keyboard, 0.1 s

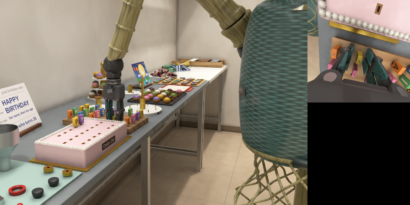R -171 385 1316, 0 100 0, -92 0 39, 34. Base. Camera 447, 0 23 97, 100 0 0

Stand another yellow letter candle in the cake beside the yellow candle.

-
